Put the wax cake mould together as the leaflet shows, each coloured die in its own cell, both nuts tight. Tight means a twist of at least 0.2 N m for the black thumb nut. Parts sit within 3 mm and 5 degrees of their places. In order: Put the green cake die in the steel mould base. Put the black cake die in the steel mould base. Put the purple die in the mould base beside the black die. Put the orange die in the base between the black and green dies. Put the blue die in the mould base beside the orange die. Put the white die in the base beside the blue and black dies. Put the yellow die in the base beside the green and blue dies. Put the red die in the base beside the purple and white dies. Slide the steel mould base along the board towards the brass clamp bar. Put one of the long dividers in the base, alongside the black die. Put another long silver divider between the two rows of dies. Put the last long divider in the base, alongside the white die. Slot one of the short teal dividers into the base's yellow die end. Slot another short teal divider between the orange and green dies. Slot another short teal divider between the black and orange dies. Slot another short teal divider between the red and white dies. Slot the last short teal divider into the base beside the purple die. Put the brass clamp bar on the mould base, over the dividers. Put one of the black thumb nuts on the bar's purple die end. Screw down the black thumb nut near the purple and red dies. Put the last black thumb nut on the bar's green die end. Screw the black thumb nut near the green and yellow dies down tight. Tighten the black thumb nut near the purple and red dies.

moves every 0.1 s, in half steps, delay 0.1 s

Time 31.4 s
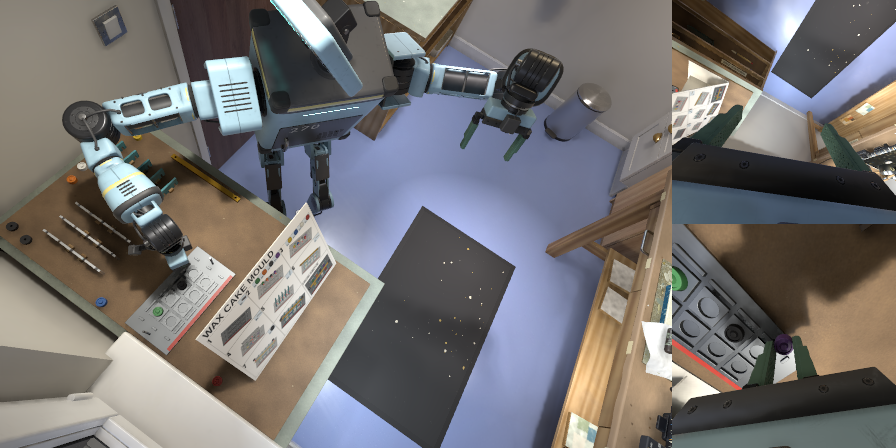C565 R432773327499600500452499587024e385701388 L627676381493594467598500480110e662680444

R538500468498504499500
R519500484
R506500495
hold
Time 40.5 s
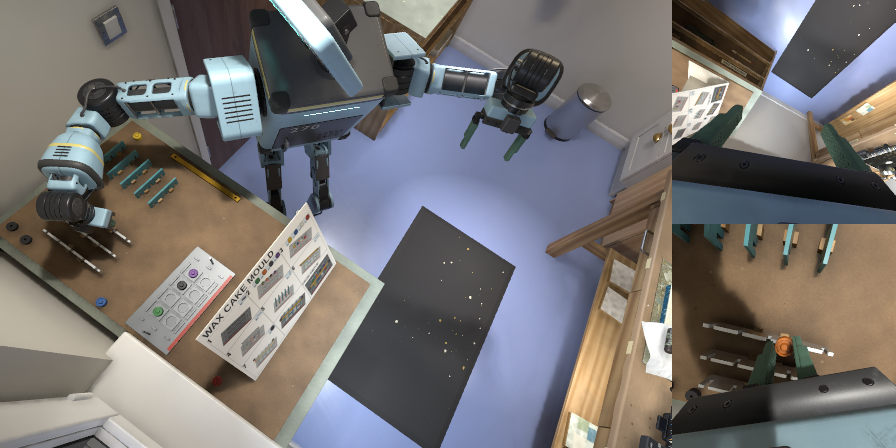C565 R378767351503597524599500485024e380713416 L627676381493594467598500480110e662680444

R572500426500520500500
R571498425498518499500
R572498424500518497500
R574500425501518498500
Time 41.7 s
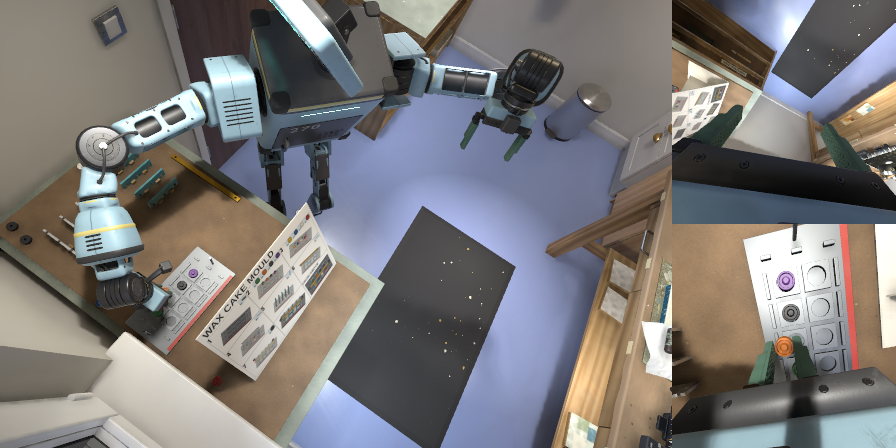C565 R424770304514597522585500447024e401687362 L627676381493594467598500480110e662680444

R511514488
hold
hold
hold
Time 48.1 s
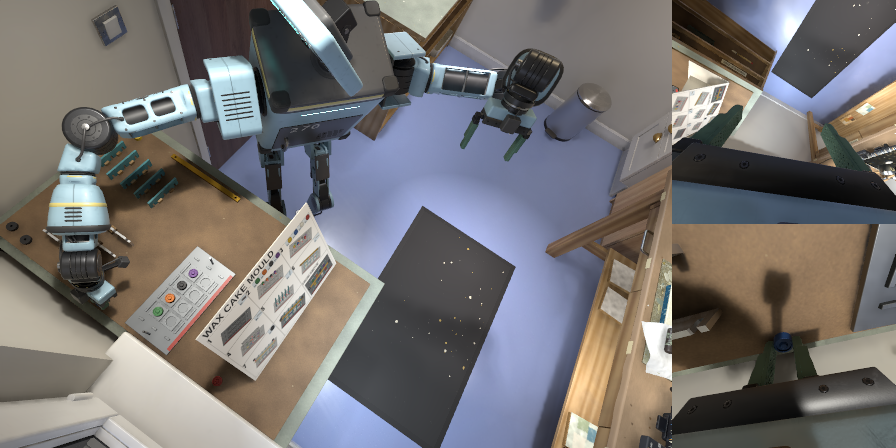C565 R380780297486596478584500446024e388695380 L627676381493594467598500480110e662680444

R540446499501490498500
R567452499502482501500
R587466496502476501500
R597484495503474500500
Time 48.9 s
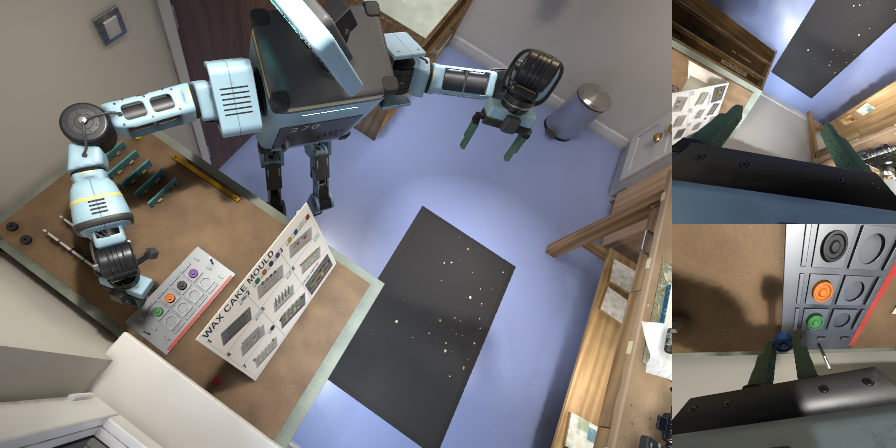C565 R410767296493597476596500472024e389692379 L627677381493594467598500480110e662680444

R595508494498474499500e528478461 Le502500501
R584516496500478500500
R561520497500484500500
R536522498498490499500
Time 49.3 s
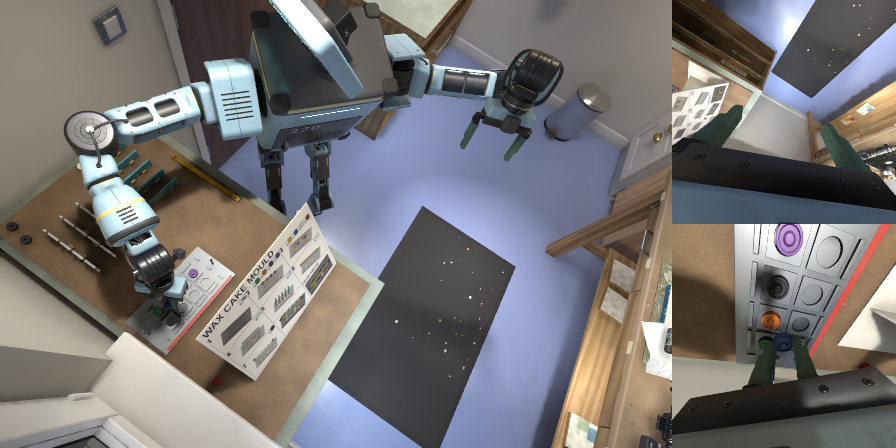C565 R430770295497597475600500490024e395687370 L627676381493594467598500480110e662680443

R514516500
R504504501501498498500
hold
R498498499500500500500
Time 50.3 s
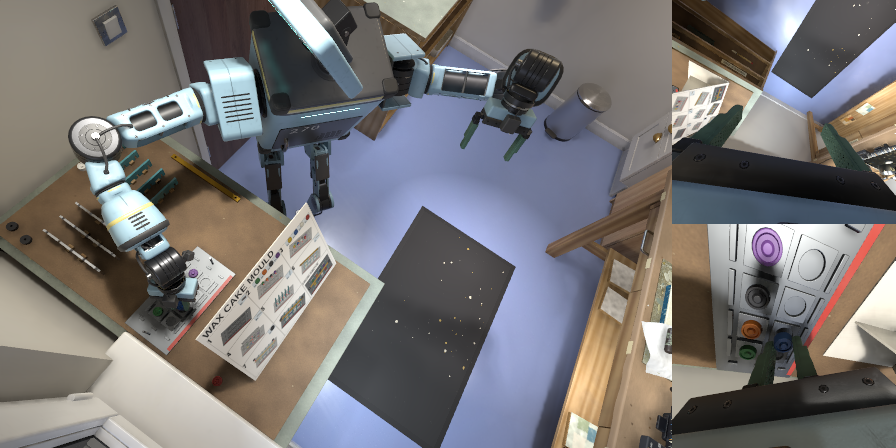C565 R435773295499597475600500495024e398686367 L627676381493594467598500480110e662680443

R501510496
R501510496
R501512498
R502512501
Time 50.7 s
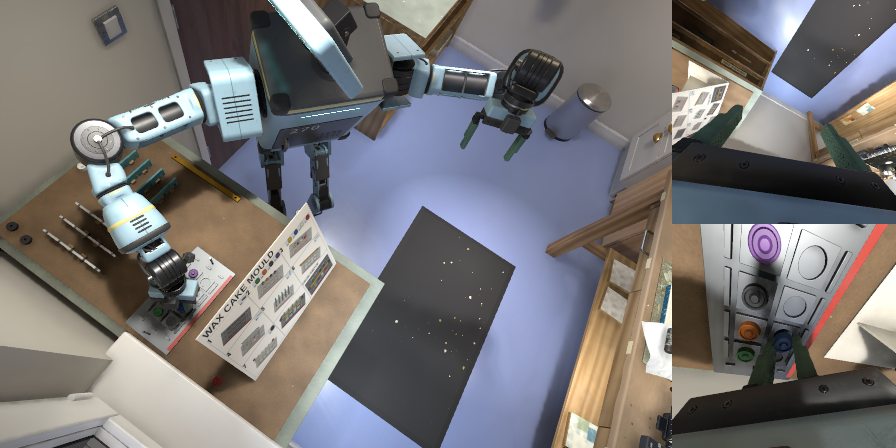C565 R435775294499597475600500495024e399686366 L627676381493594467598500480110e662680443

R499510502
R500508500
hold
hold
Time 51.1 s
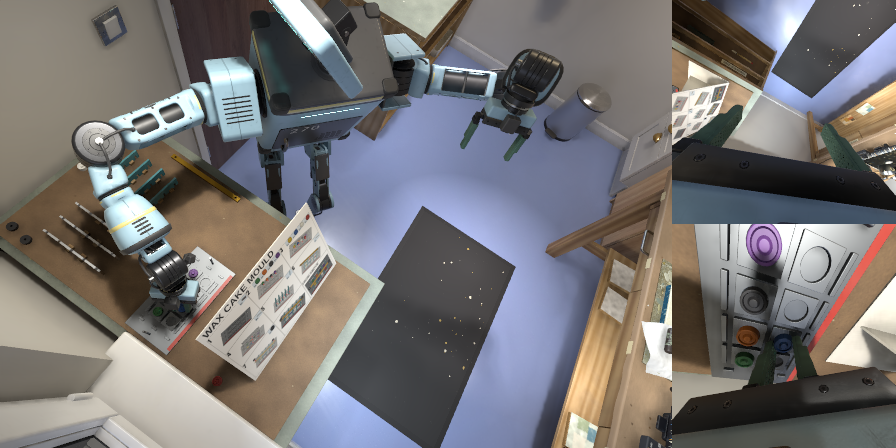C565 R435777294499597475600500495024e399686365 L627676381493594467598500480110e662680443

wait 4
R500500500500500500510
R500500500500500500509
hold
hold
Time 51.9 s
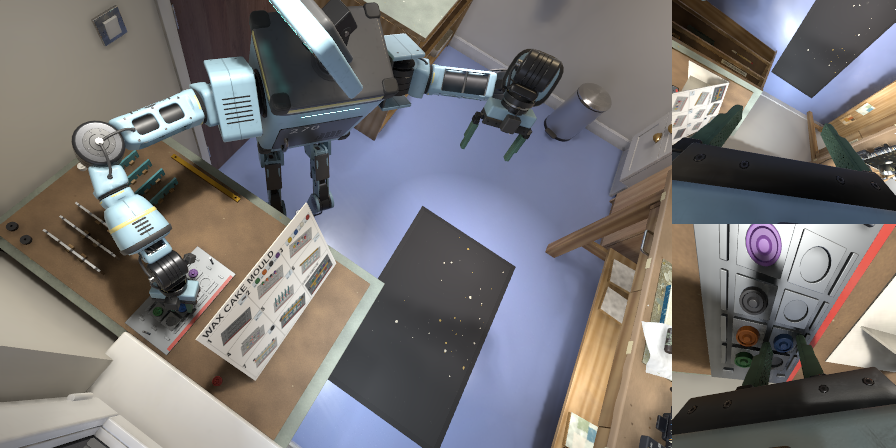C565 R435777294499597475600500495033e399686365 L627676381493594467598500480110e662680443

R499488502
R497464505
R482452522503496502509
R457460550508490506500
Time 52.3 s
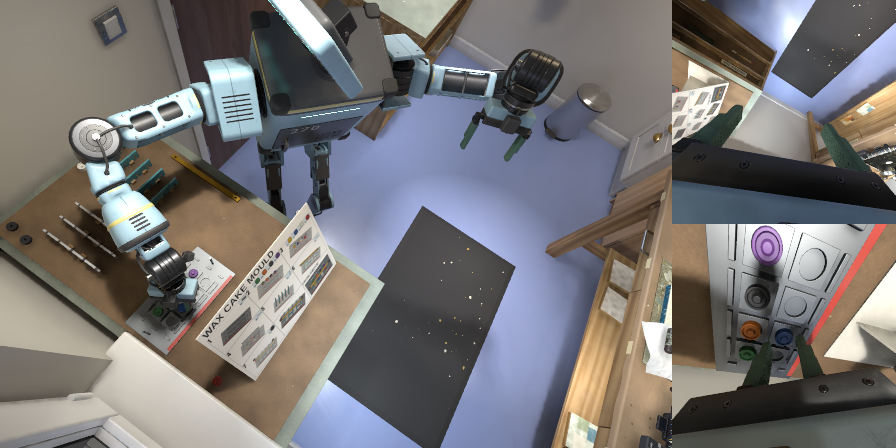C565 R435772295499597475600500496034e398686367 L627676381493594467598500480110e662680443

R437478571511486508500
R429494579511484508500e447566588
R426502583511484508500e455578591
R426502582513484509500e468578593
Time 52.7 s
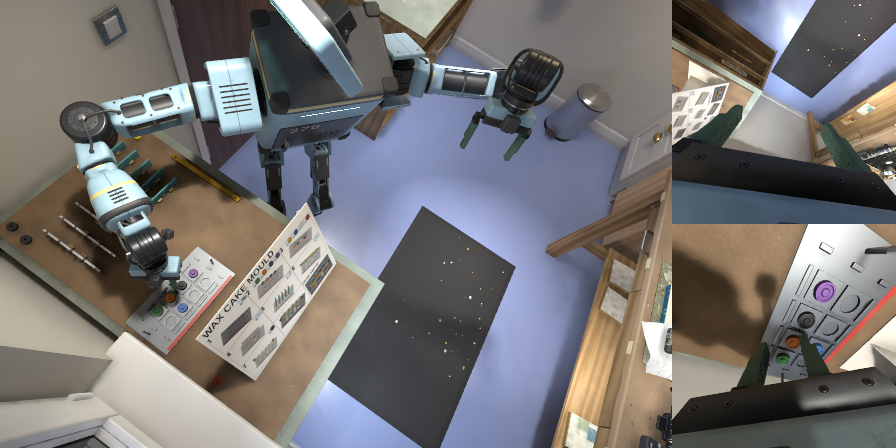C565 R421767310496598482600505506042e387695383 L627676381493594466598500480110e662680444

R425504584515484510500e479572588
R429500582513484509500e487564587
R426502582514484508500e493552581
R426502582514484508500e497538579
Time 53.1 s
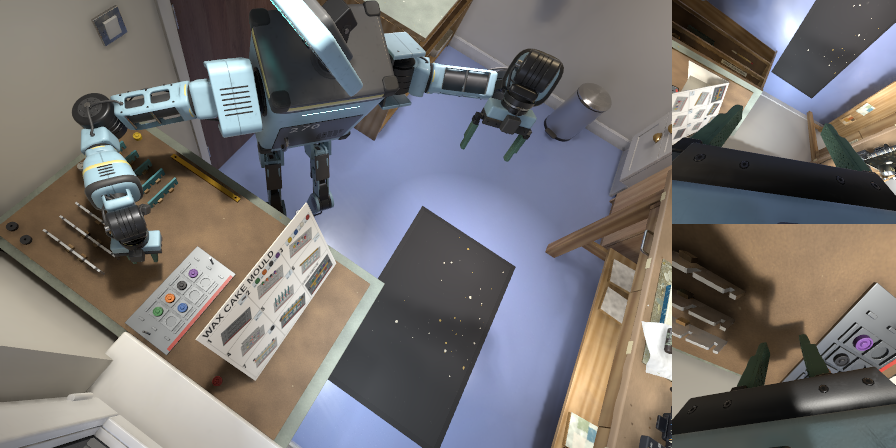C565 R406767328492599491598510519042e382711403 L627677381493594467598500480110e662680444

R426502582514484508500e500526576
R427500581514484508500
R427500581514484508500
R427500581514484505500
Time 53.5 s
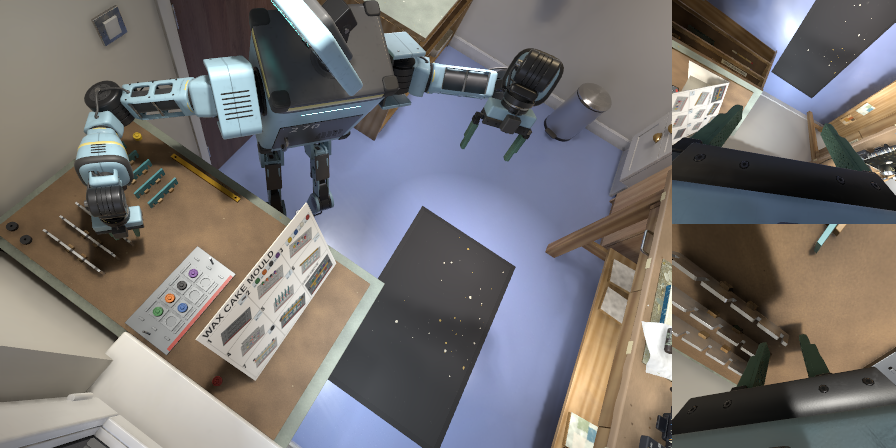C565 R390767346487599500594512532042e382718420 L627677381493594467598500480110e662680444

R428502584514484505500
R429502582515484506500
R427500581515484506500e507484559
R427500581514484505500e508478555
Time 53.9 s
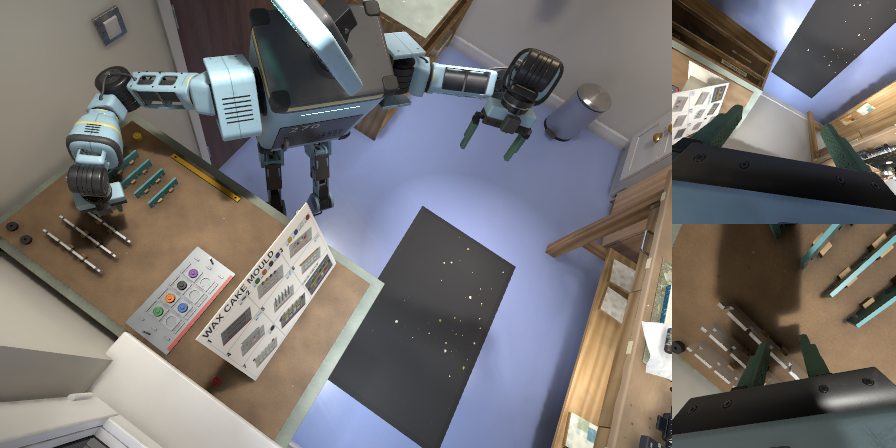C565 R374768365483598509589511545042e384720435 L627676381493594467598500480110e662680444

R427500581515486503500
R427500581515486503500
R429502582515484503500
R430502580515484503500
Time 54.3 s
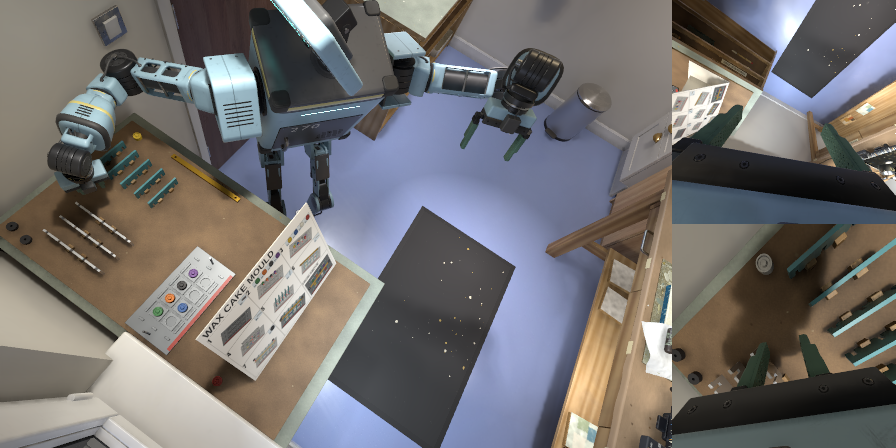C565 R358768383480596517583507555042e386716447 L627676381493594467598500480110e662680444

R431504579515484503500e513490537
R434508576515486503500e515504530
R445510564512488504500e513504524
R461514544509492501500
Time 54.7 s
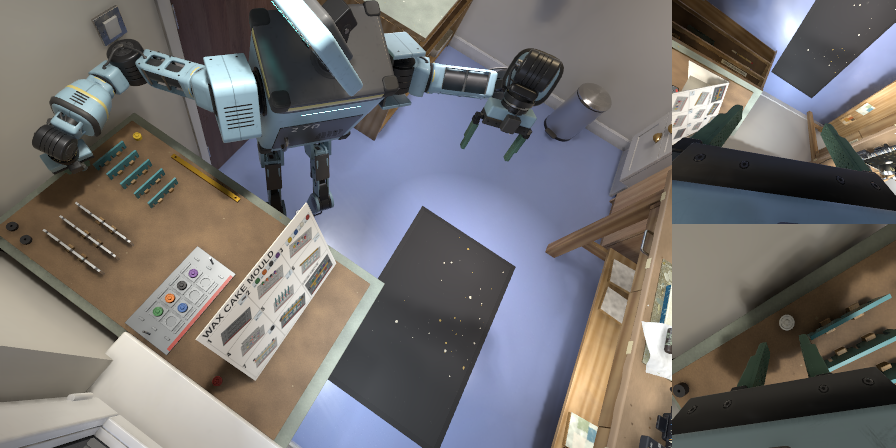C565 R343769400476594526576502565042e389714455 L627677381493594467598500480110e662680444

R478512524504496501500
R491506509
hold
hold
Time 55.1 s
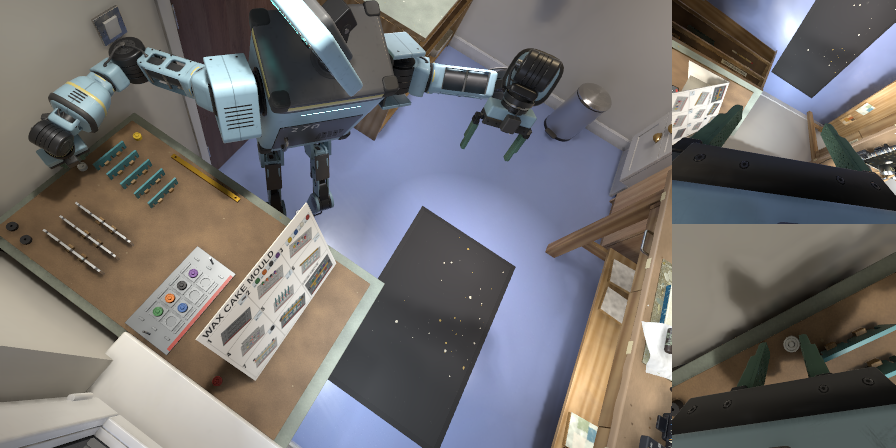C565 R339771404475593527574500567042e390714457 L627676381493594467598500480110e662680444

hold
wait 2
R505510503
R510520507
R510528507
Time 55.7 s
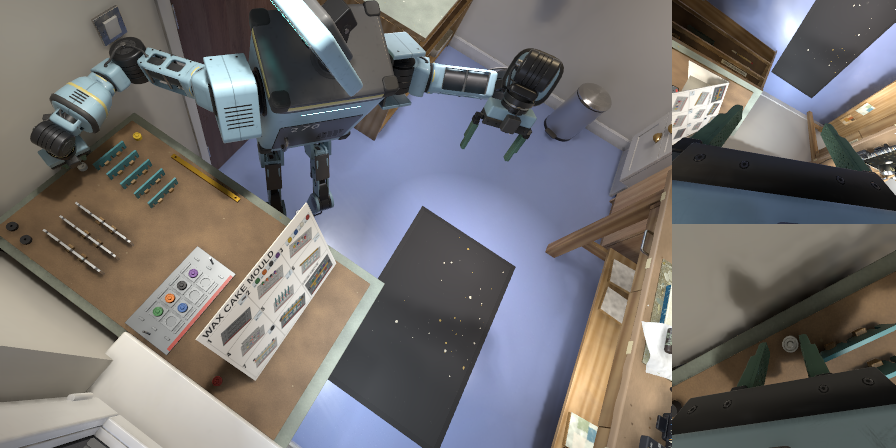C565 R340772405475593527574500567042e390714457 L627676381493594467598500480110e662680444

R505528503
R502524501
R500518500
hold
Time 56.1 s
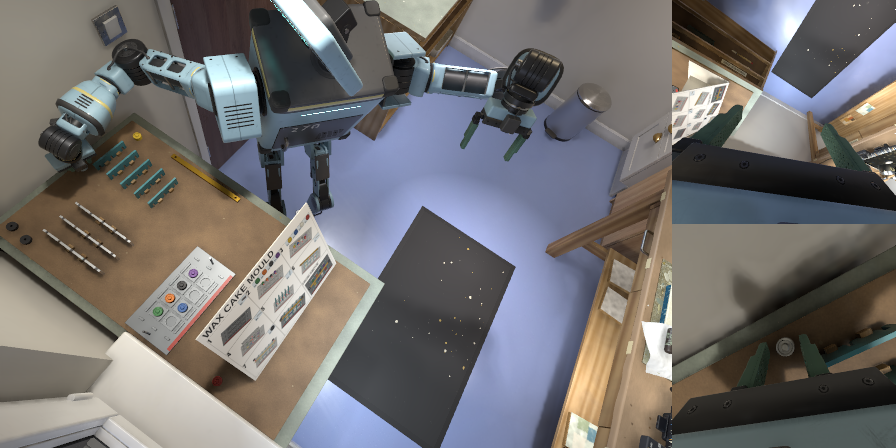C565 R341778406475593527574500567042e391716458 L627676381493594467598500480110e662680444

hold
R500500500500500500472
hold
hold
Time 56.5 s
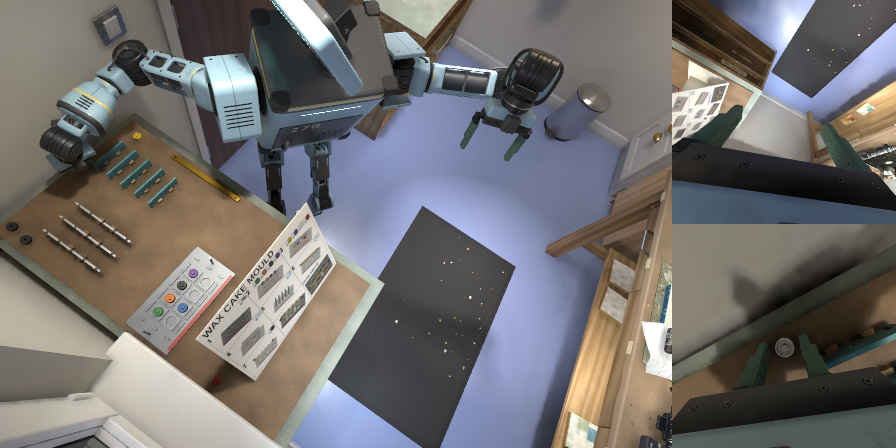C565 R341778406475593527574500567034e391716457 L627676381493594467598500480110e662680444

hold
hold
hold
R501474498501498498500
R506446495501496498500
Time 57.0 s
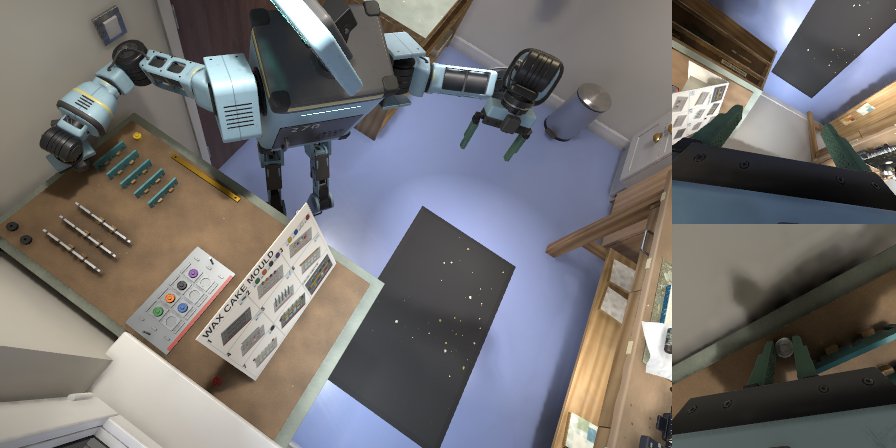C565 R341778406475593528574500567024e391716457 L627676381493594467598500480110e662680444

R522432479500490497500
R541434460498482496500
R560460440499474494500
R574488427499468492500
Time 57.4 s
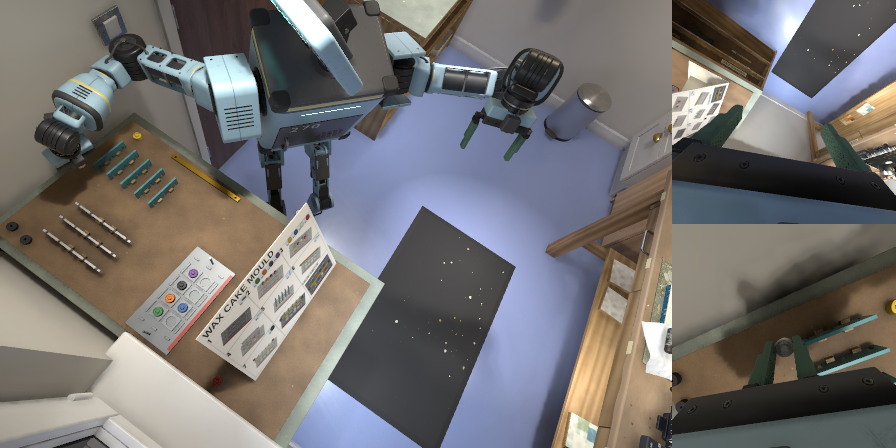C565 R348764399474594524567499574024e390712458 L627676381493594467598500480110e662680444

R579500421497466493500
R579500421497466493500
R577500423497464493500
R577502423496464495500
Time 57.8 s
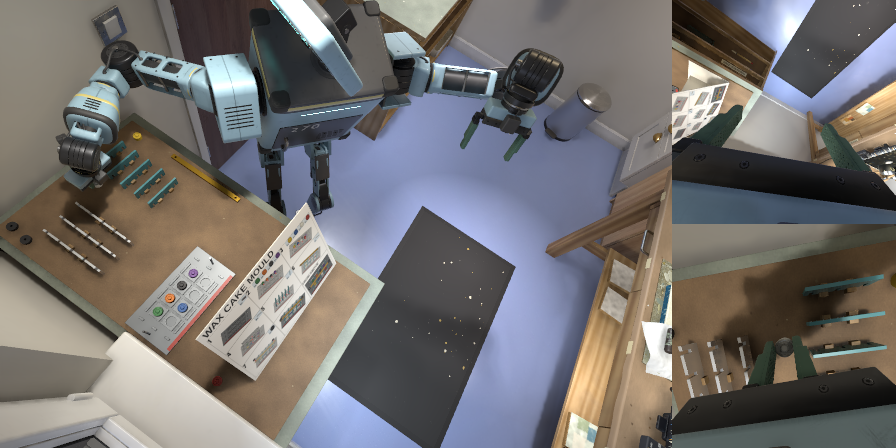C565 R365764382474595516545497589024e387712451 L627676381493594467598500480110e662680444

R579502421496466495500
R579500421498466496500
R579500421497464498500
R577500423497464498500
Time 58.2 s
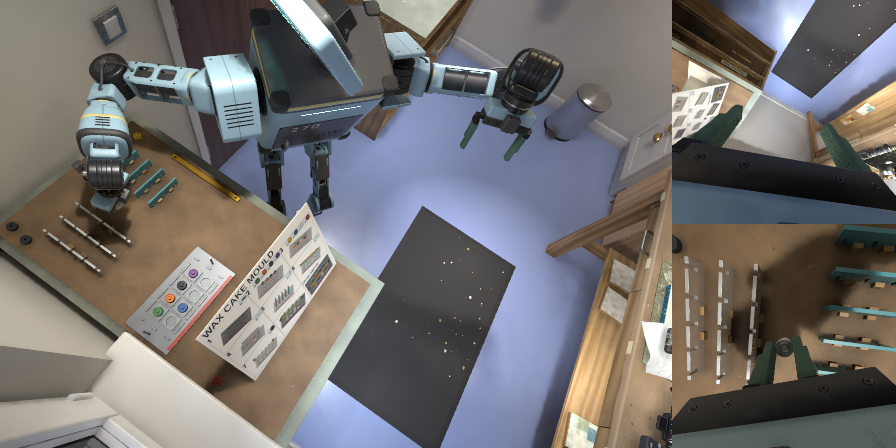C565 R382764365473596507520498598024e382712438 L627676381493594467598500480110e662680444

R577500423497464498500
R579500421497464500500
R579500421497466500500e494468405
R577500420497466500500
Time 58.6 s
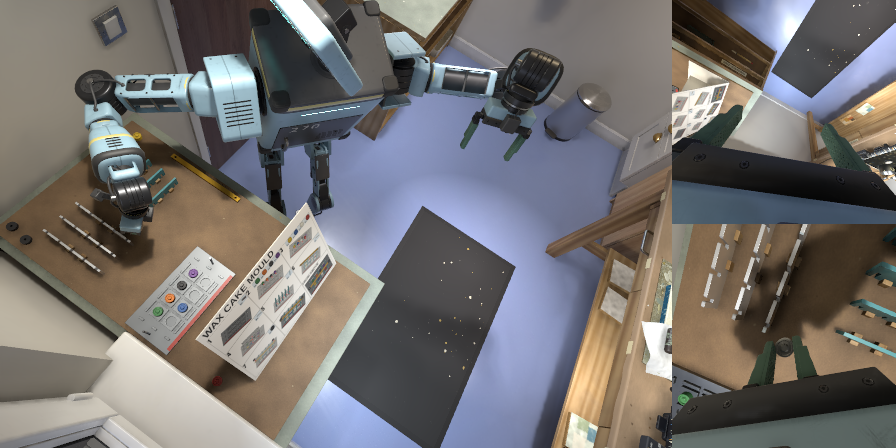C565 R399764347473596498492500600024e380710420 L627676381493594467598500480110e662680444

R577500423496464502500
R579498421496464502500
R577500423497466505500
R577500423497466505500
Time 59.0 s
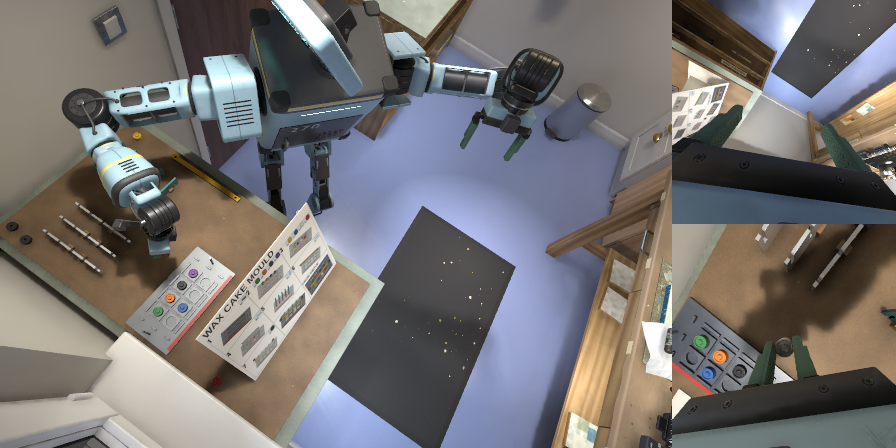C565 R416764330473596489466502594024e382702398 L627676381493594467598500480110e662680444

R579504421497464505500
R577510423498466506500
R572518426498468506500
R567526434497470505500e564464418
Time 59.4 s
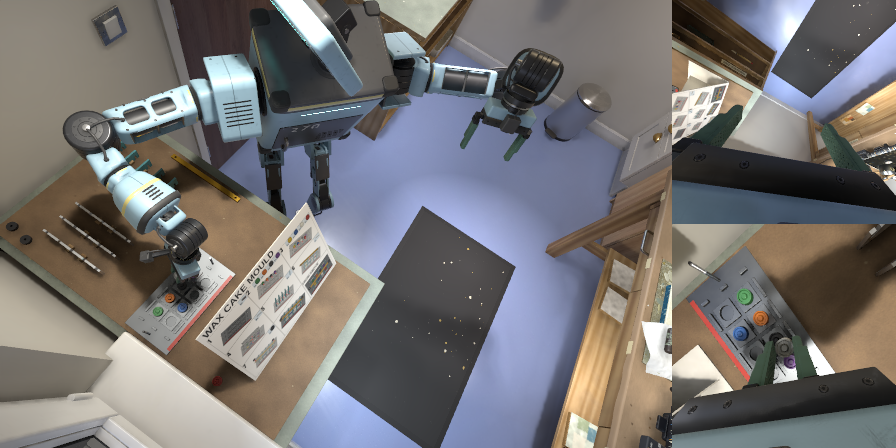C565 R433766313472594480443500582024e391693375 L627676381493594467598500480110e662680444

R544532455497480505500
R523530475498490503500
R507522493500496500500
R501506498
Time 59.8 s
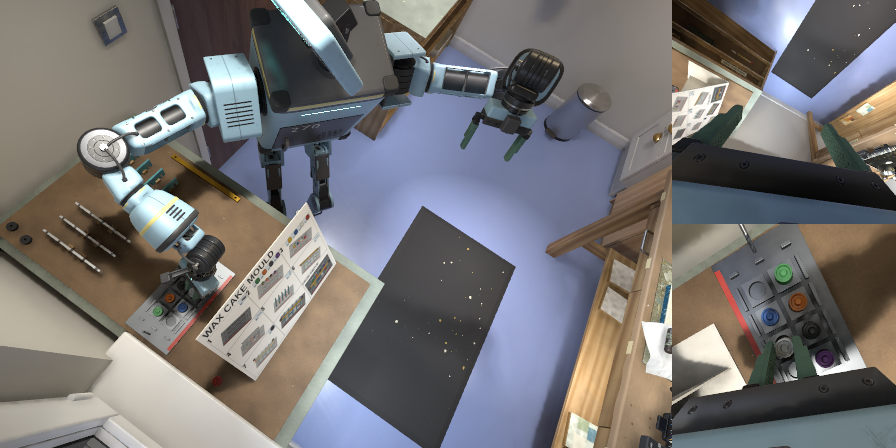C565 R441772304472593475433499574024e402688361 L627677381493594467598500480110e662680444

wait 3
R500500500
hold
hold
R498502499
R498504496
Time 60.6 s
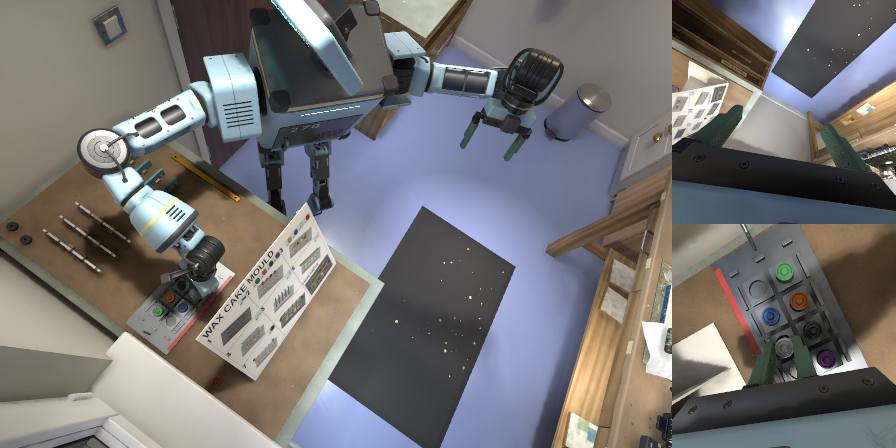C565 R441772304473593475433500574024e402688361 L627676381493594467598500480110e662680444

R498506496
R498508499
R500510500
R500512500
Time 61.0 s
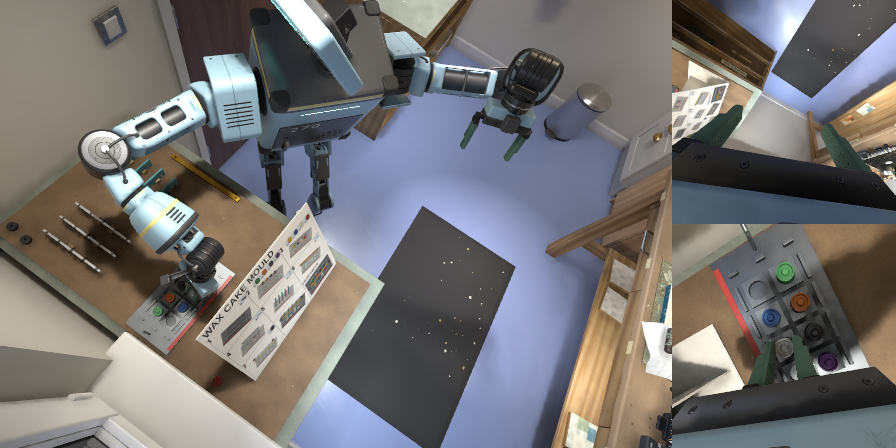C565 R441774304473593475433500574024e403689361 L627676381493594467598500480110e662680444

R500510500e507498493
R500506500e506492495
Re500498500
hold
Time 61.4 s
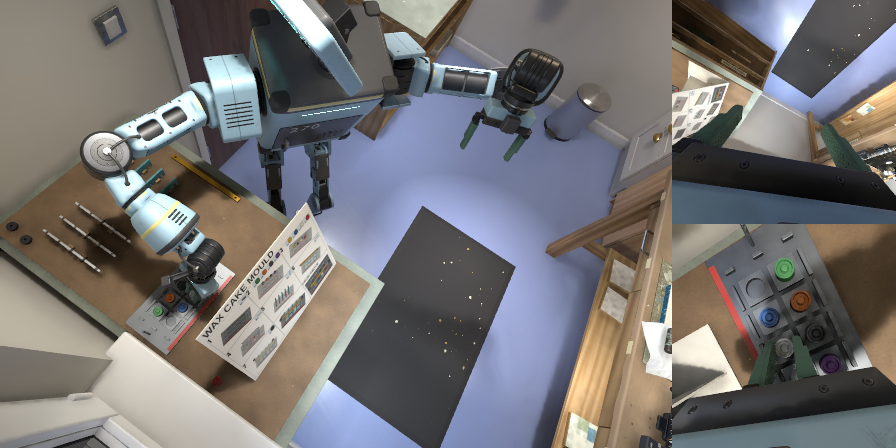C565 R441776304473593475433500574024e404688360 L627677381493594467598500480110e662680444

hold
hold
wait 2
R500500500500500500510
R500500500500500500509
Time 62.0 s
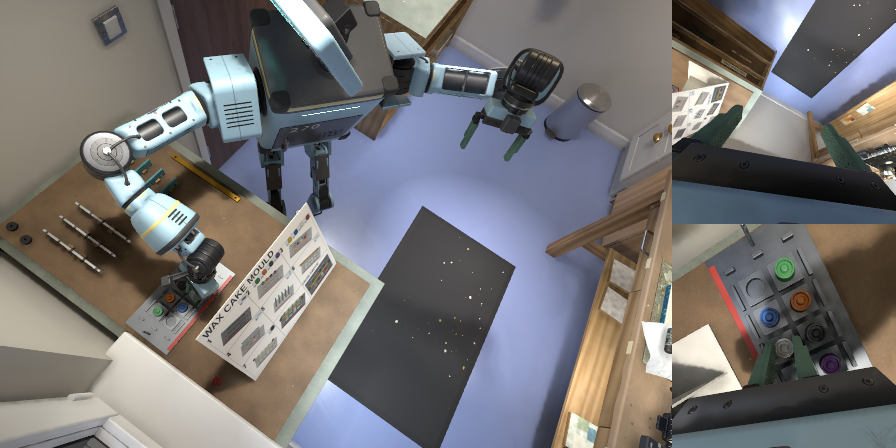C565 R441776304473593475433500574024e403688360 L627676381493594467598500480110e662680444

hold
hold
R499488502
R498464503
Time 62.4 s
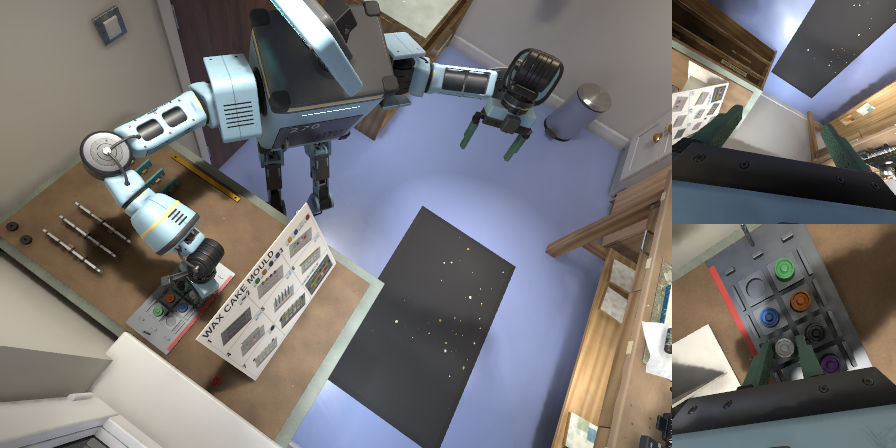C565 R441776304473593475433500574033e403688360 L627676381493594467598500480110e662680444

R489452522501500498509
R474454550503500495500
R461470575507500493500
R454488588509500491500
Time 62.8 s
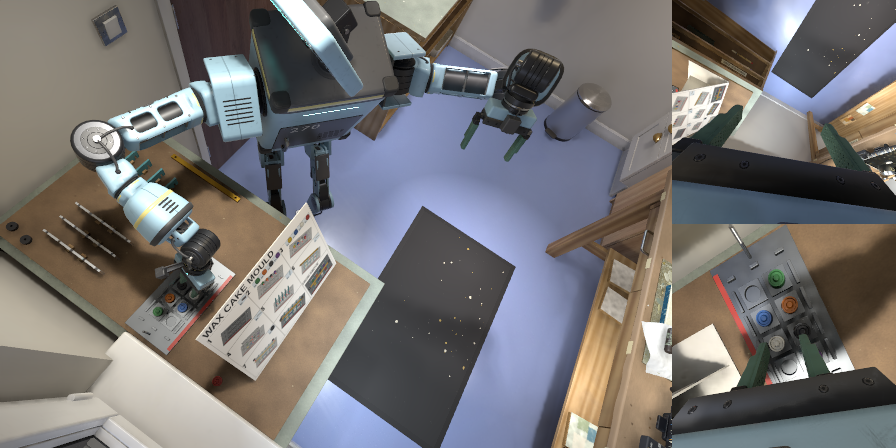C565 R438767309474594476433500574042e397688368 L627677381493594467598500480110e662680444

R453500594510500490500
R453502594510500490500
R454502592509500491500e464574619
R454502592509500491500e477564621
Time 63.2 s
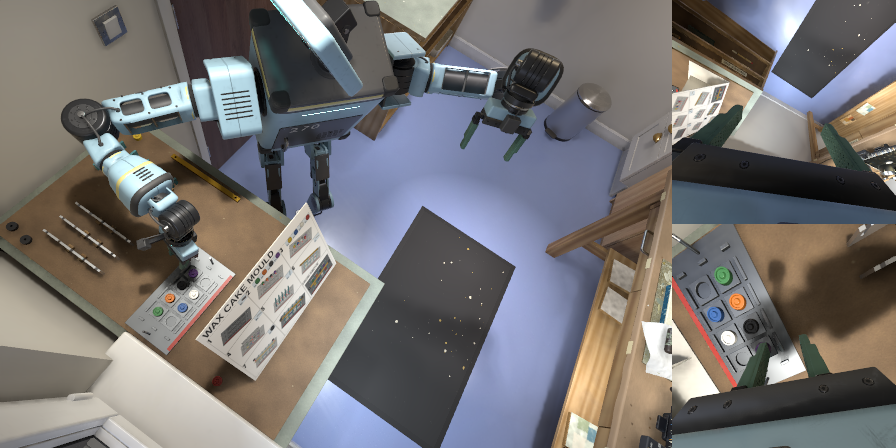C565 R428766329481597483433500574042e383702391 L627676381493594467598500480110e662680444

R453502594510500493500
R453502594510500493500
R453502594510500490500
R454502595510500490500
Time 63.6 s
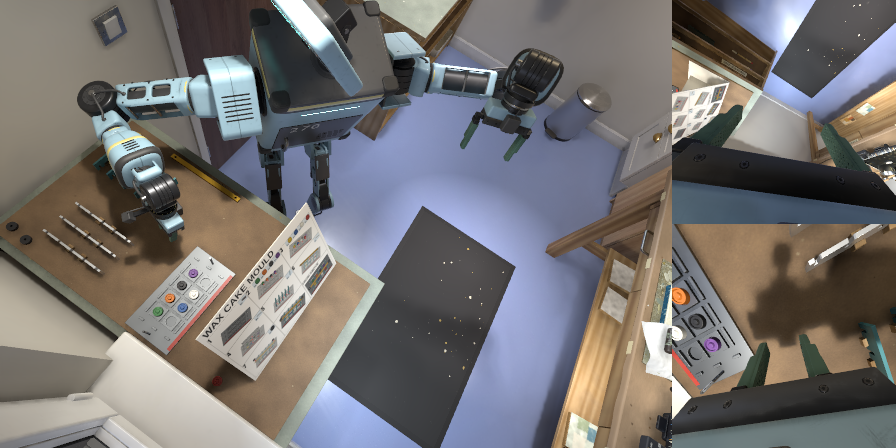C565 R418766349488599489432500574042e381715418 L627676381493594467598500480110e662680444

R453502594509500491500
R454502592509500491500
R454502592509500491500
R454502592510500490500
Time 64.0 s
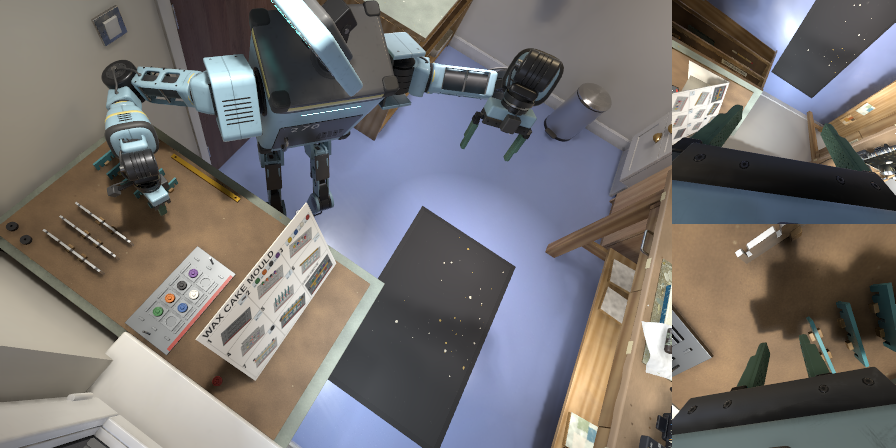C565 R408766370495600495432500574042e387721445 L627676381493594467598500480110e662680444

R453500594510500490500
R453500594509500491500
R454500592509500491500
R454500592509500491500
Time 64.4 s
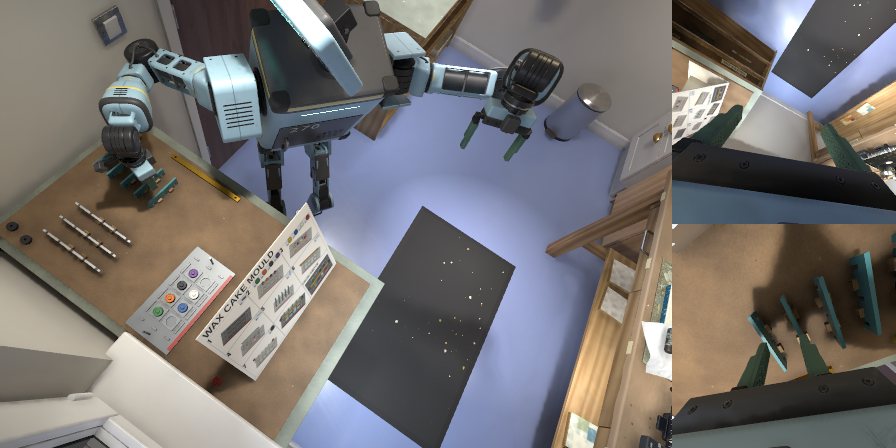C565 R398766391503600502432501574042e397719466 L627676381493594467598500480110e662680444

R454502592509500491500
R454502592509500491500
R454502592511500491500
R453504594510500493500
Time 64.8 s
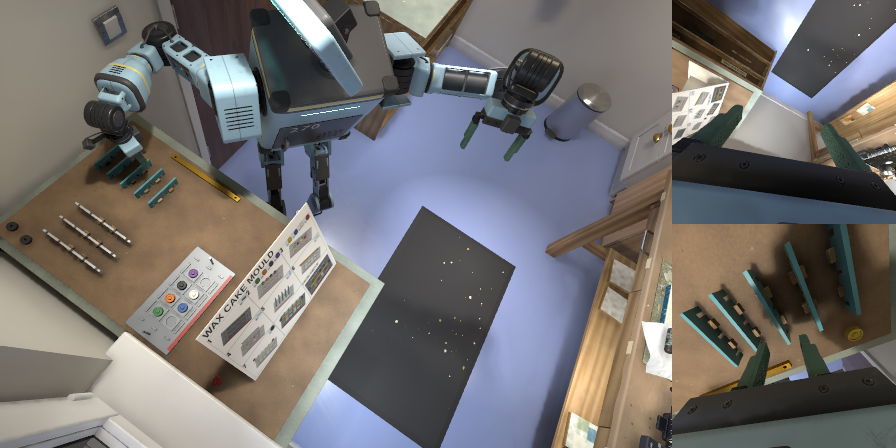C565 R388766411510599508432501574042e407714479 L627676381493594467598500480110e662680444

R455508591509500491500
R457512585509500491500
R464518568507500493500
R476522547
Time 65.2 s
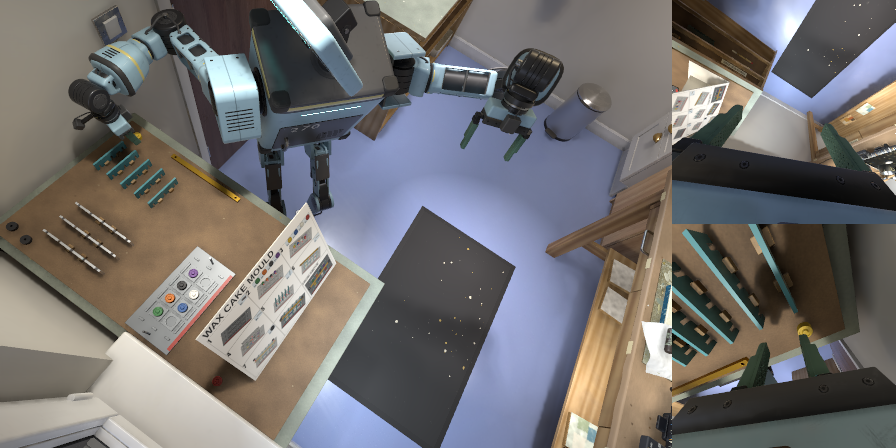C565 R378768431517597515433500574042e413709485 L627676381493594467598500480110e662680444

R487518525503500500500
hold
R500502500
hold
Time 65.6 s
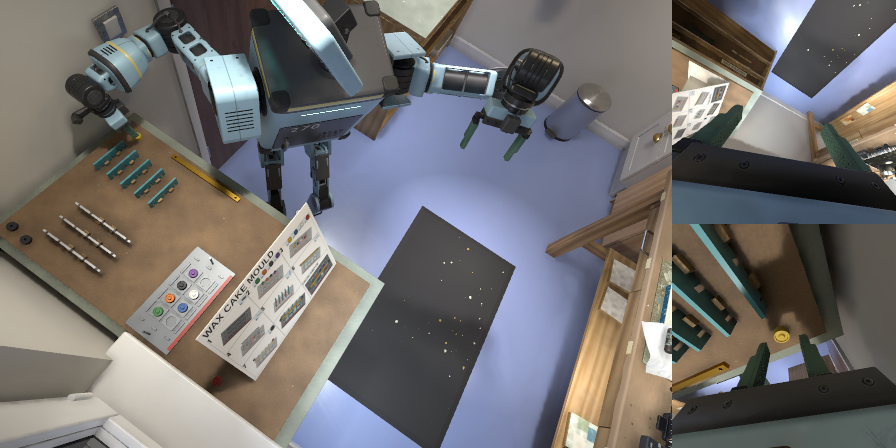C565 R374771438519597517433500574042e414709486 L627676381493594467598500480110e662680444

hold
hold
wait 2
R508508503
R513518507
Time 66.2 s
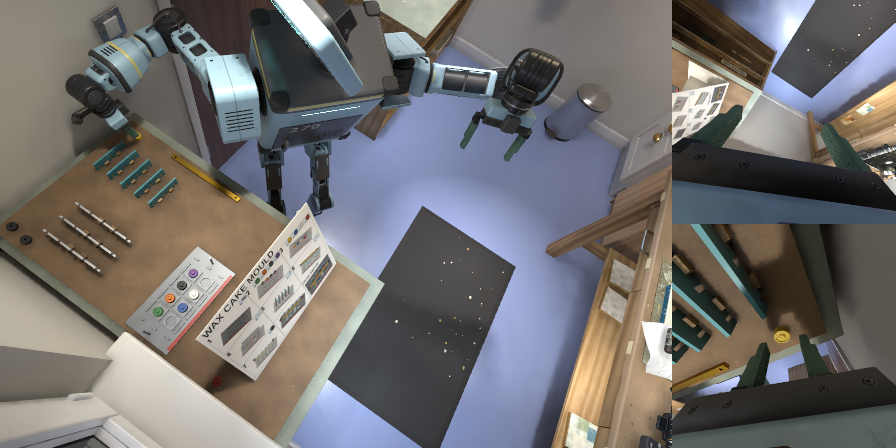C565 R375771438519597517433500574042e414709486 L627676381493594467598500480110e662680444

R513526507
R508528503498500499500
R502526501
R500518500
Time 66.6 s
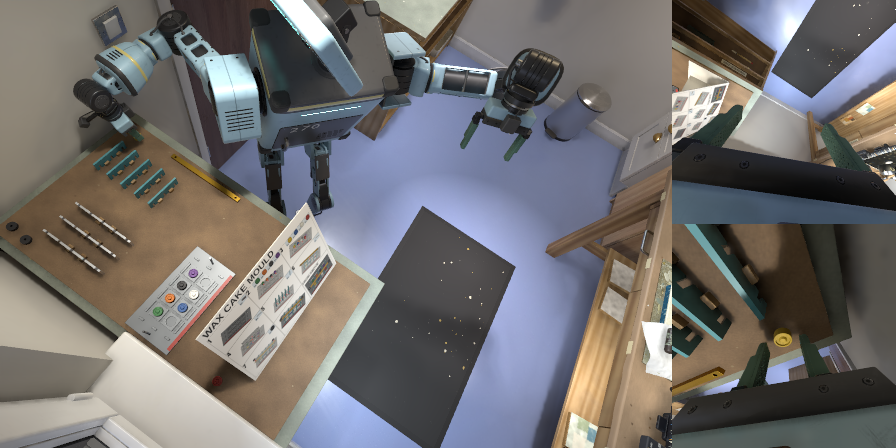C565 R377777439519597517433501574042e416711487 L627676381493594467598500480110e662680444

R500510500
hold
R500500500
R500498500500500500472
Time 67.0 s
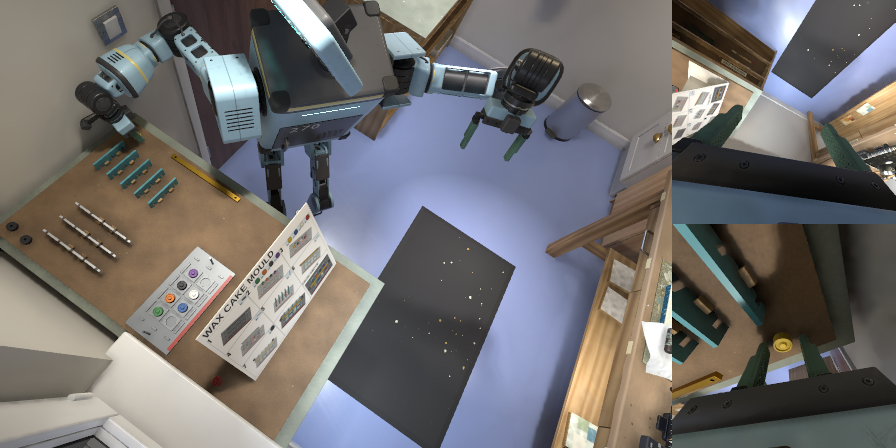C565 R377779439519597517433501574042e416712487 L627676381493594467598500480110e662680444

hold
R500500500
hold
hold
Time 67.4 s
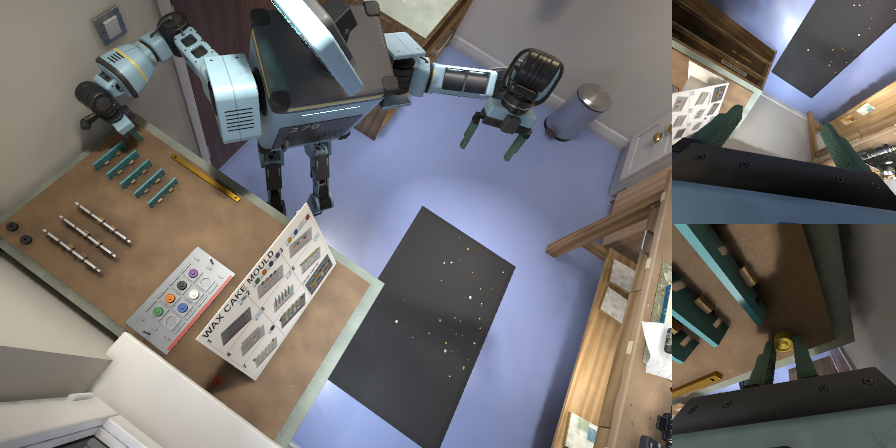C565 R377779439519597517433501574024e416712487 L627676381493594467598500480110e662680444

hold
R503476492502504501500
R506452482502510501500e494490498
R512450462501520506500
R521462444501530508500
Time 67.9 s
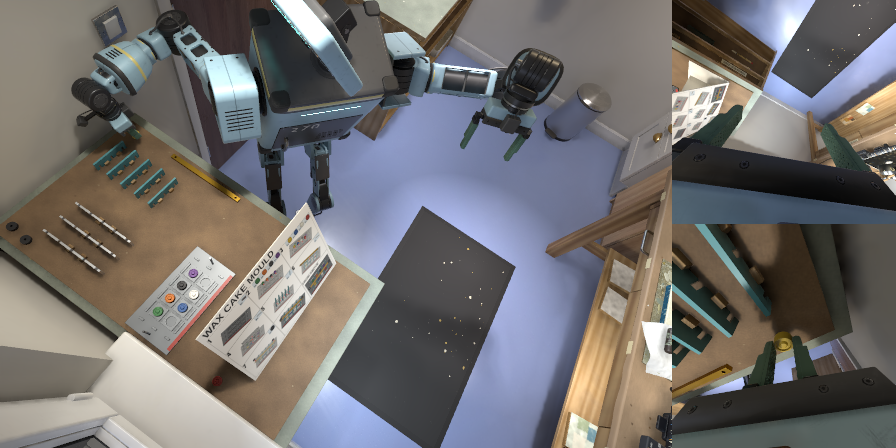C565 R378771435518597516439498579024e415711486 L627676381493594467598500480110e662680444

R523476433501534508500
R523486430501536508500
R523494430501536508500
R524498431500536507500
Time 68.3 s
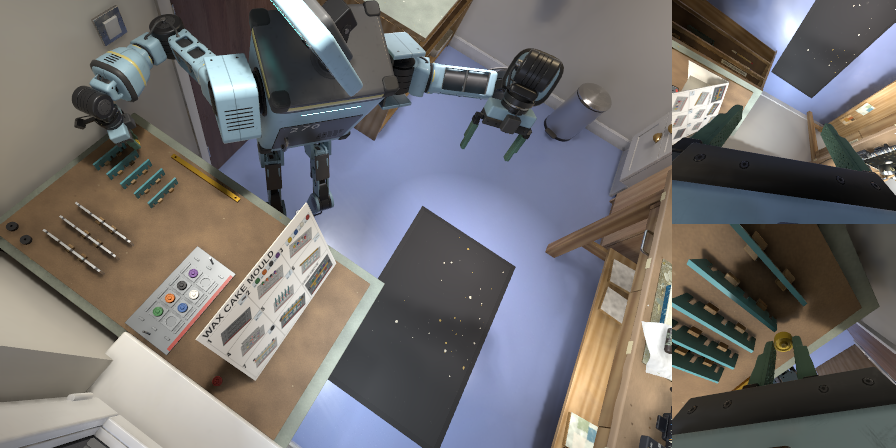C565 R383767422515598513459494591024e411712483 L627676381493594467598500480110e662680444

R524500431500538507500
R523500433500538507500e472528463
R522500432500536507500
R523500430500536507500
